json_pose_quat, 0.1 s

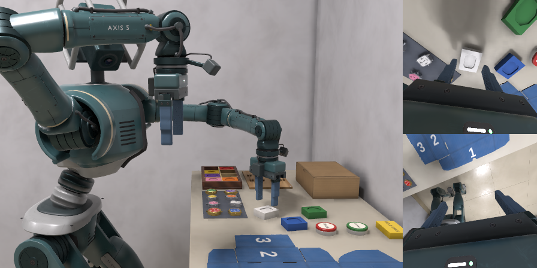R 306 -326 1114, 0 0 -100, 0 -100 0, 110. L 513 71 854, 0 0 -100, 63 -78 0, 59. Base. Camera 463 -1136 1246, -12 98 -16, 99 12 -1
{"right": {"position": [0.306, -0.326, 1.114], "rotation": [0.000, 1.000, 0.001, 0.000], "gripper": 0.110}, "left": {"position": [0.513, 0.071, 0.854], "rotation": [0.002, 0.943, 0.333, -0.001], "gripper": 0.059}, "base": [0.000, 0.000, 0.000]}

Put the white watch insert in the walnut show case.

{"left": {"position": [0.513, 0.071, 0.851]}}
